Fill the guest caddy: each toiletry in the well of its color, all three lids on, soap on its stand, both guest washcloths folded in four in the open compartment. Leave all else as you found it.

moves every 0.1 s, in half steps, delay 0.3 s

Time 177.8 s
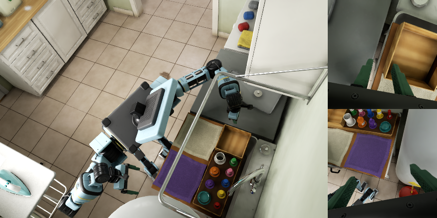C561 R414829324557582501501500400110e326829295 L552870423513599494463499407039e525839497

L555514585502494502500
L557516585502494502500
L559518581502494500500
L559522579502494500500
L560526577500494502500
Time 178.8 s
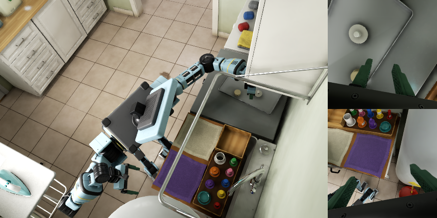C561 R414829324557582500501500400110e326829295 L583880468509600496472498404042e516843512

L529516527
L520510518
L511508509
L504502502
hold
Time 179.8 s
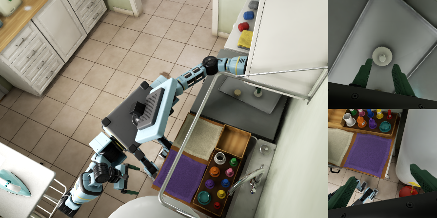C561 R414829324557582500501500400110e325829296 L597888482508600497476499403042e519843506

L502526498
L504540498
L504548500
L504542498
L502530498
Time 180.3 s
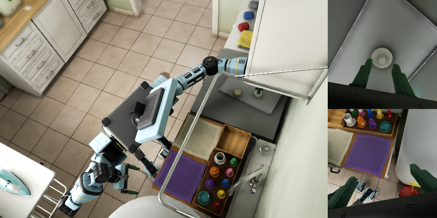C561 R414829324557582500501500400110e325829296 L597892482508600497476499403042e519844506

L500516500
hold
hold
L500500500500500500493
hold
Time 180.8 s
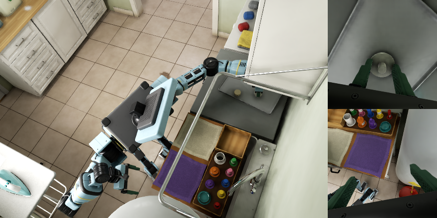C561 R414829324557582500501500400110e325829296 L598900482508600497476499403042e520846506

L500500500500500500493
hold
L500500500500500500493
hold
L500500500500500500493
hold
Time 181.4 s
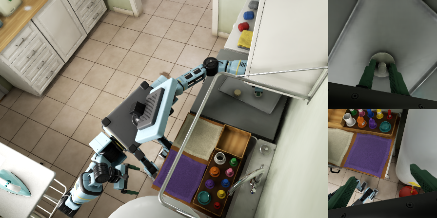C561 R414829324557582500501500400110e325829296 L598900481508600497476499403028e520846506

L500500500500500500494
hold
L500500500500500500494
L500500500500500500504
hold
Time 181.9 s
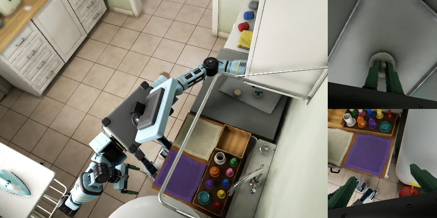C561 R414829324557582500501500400110e325829296 L598900482508600497476499403015e520846506

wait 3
L500486500
L500472500
L498456498
L493446489
L477442471500504500500
L459444451500506500500
L447452436500506500500
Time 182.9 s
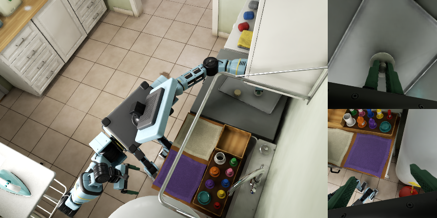C561 R414829324557582500501500400110e325829296 L598896482508600497476499403015e520845506

L442460427500506502500
L438466423500506502500
L439470421500506502500
Re500500502 L439474421500506500500e505490491
L439476417498506500500
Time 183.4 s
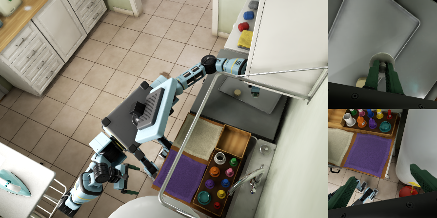C561 R414829324557582500501500400110e325829296 L588882470509600497472500404015e518843508

L441478415498508502500
L441484415500508502500
L441488415500506502500
L441488415500506500500
Re502500500 L443490415500506500500e523486454
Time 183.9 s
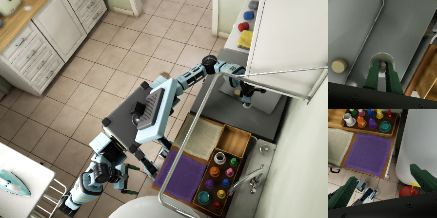C561 R414829324557582500501500400110e325829296 L570873446508600497466500406015e520841505

L443490413500506502500
L443490413498506502500
L443492413498506500500
L443494415500508500500
L443494415500508500500e516486427
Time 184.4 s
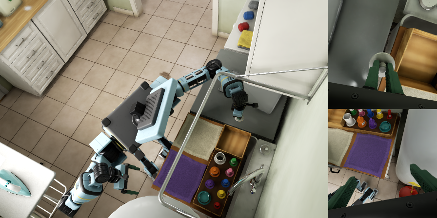C561 R414829324557582500501500400110e326829296 L554870422508600497461500408015e526839493

L444494411500506500500e515484421
L446494411500504500500e511486421
L448498412500504500500e507490418
L450500412e502488416
L451504414498504500500e497490417
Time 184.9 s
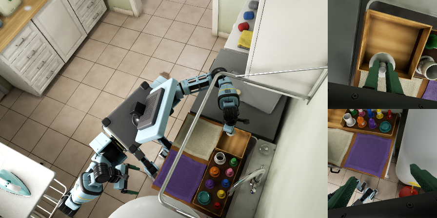C561 R414829324557582500501500400110e325829296 L539868398508600496455500411015e532836474

L457508419
L465516434500502500500
L475524451
L485526472
L493524487
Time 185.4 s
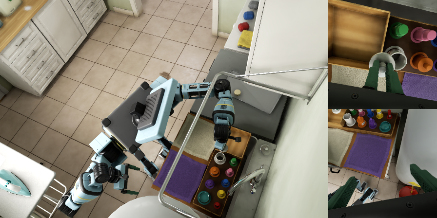C561 R414829324557582500501500400110e326829296 L527869377508600496452500412015e532833451

L498516496
hold
hold
hold
L502500502
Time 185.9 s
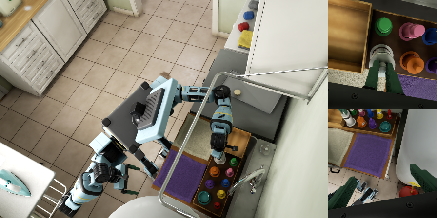C561 R414829324557582500501500400110e326829296 L522875367508600496452500412015e531836443

L502504502498500502500
L500506500
L500506500500500500500
L500508500
L500508500
L500506500
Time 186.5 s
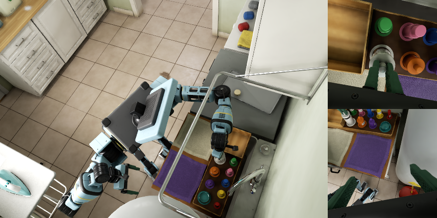C561 R414829324557582500501500400110e326829296 L522876367507600495452499412015e531836444

L500506500
L500506500
L500508500
L500508500
L500508500
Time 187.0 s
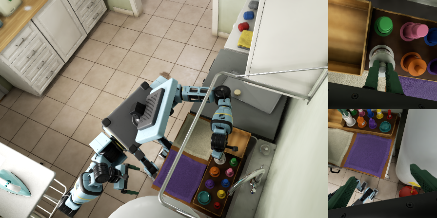C561 R414829324557582500501500400110e326829296 L522878367507600495452499412015e531837444

L500512500
L500516500
L500520500
L500524500
hold
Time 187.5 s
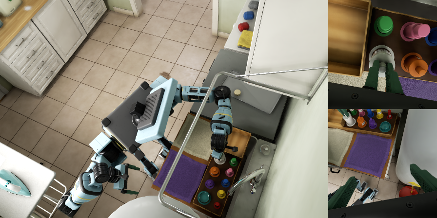C561 R413829324557582500501500400110e326829296 L522879367507600495452500412015e532838444

hold
L500518500
L500512500
L500506500
L500502500
hold
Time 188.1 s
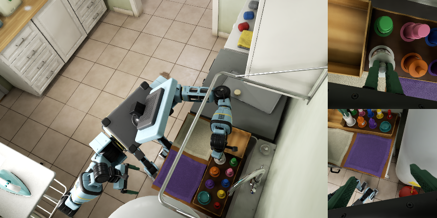C561 R413829324557582500501500400110e326829296 L522879367508600495452499412015e532838444

hold
L500502500500500500514
hold
L500500500
hold
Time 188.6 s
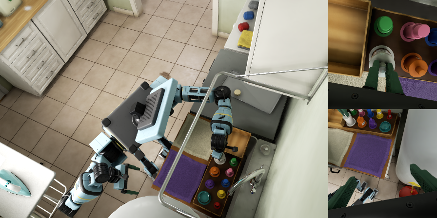C561 R414829324557582500501500400110e326829296 L522879367507600495452499412015e532838444

L500494500e500488504
L498486502e498486498
L498476502e498486498
L498470502
L498466502
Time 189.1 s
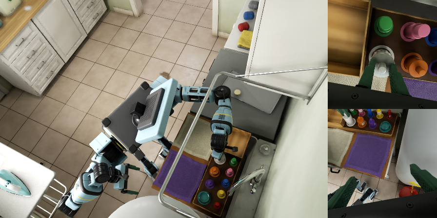C561 R414829324557582500501500400110e326829296 L522879367507600495452499412029e531837444

L498472502
L500484500
L500494500
hold
hold
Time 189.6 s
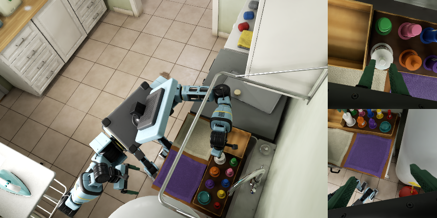C561 R414829324557582500501500400110e326829296 L521871368508600495452499412029e531833444

hold
L505500511
L509498525500498500505
L516498540
L520496553500498500509
L526496569
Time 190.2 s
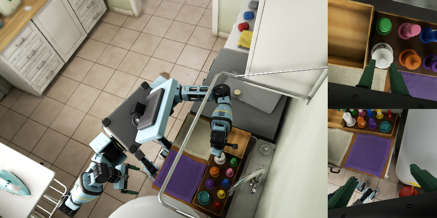C561 R414829324557582500501500400110e326829296 L522870368508600495452500412029e531833445

L531496582502496500505
L534496590e498500588
L536496595500496502504
L535498597
L535502597500496500504
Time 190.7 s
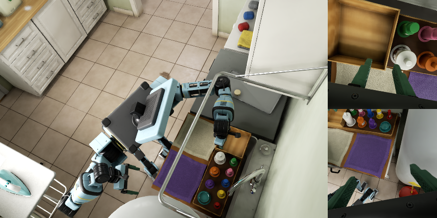C561 R414829324557582501501500400110e326829296 L528869385508600496454500411043e533835461

L535506597
L533508596502496500504
L531510596502494500500
L531512598502494500504
L531512596
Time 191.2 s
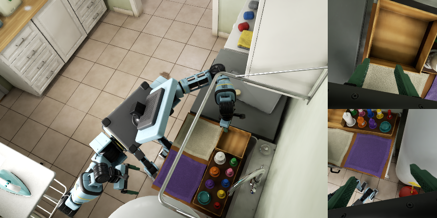C561 R414829324557582501501500400110e325829296 L537869411507600495457499410051e528838487

L531514596500496500504
L531516596
L531518596500496500504
L531520596500494498500
L533522596502494498500e454510549
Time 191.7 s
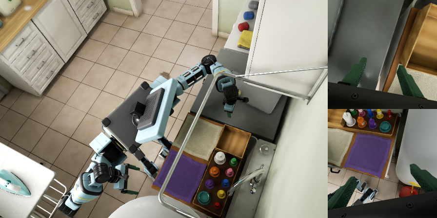C561 R414829324557582501501500400110e325829296 L546873438507600496461499408063e517842509

L532524594502496500500e455510543
L534526592e460510536
L533532584500496500500e465508528
L532538576
L527536563
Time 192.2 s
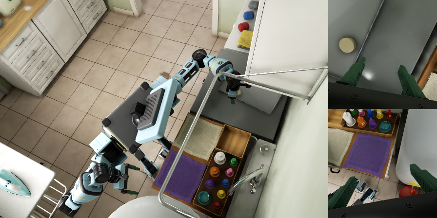C561 R414829324557582500501500400110e326829296 L554878464508600496465499406067e503844524

L521530549500498500500
L516522534
L511516523502498498500
L507508513
hold
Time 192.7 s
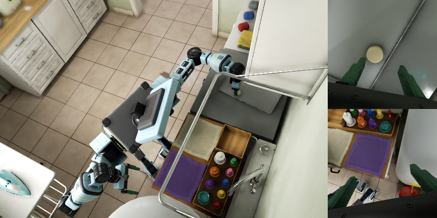C561 R414829324557582500501500400110e326829296 L562887483507600496467499406067e496845530

hold
hold
L500506500500504500497
L500514500500508500500
L500522500500510500497
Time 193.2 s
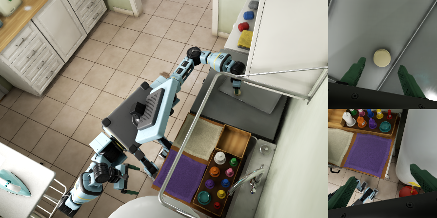C561 R414829324557582500501500400110e326829296 L563889487508600497468500405067e495845530

L502526498500514500500
L502528498500516500497
L502528498500516500500
L502528500500516500497
L502526500500516500500
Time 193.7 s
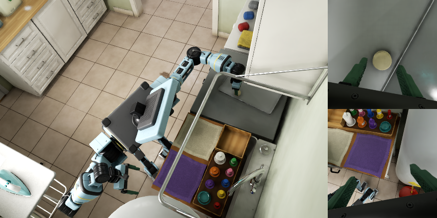C561 R414829324557582500501500400110e326829296 L564895486508600496459500409058e495845530

L502520500500512500500
L500516500500508500500e502510500
Le500508500
L500502500500502500500
L500500500500500500497
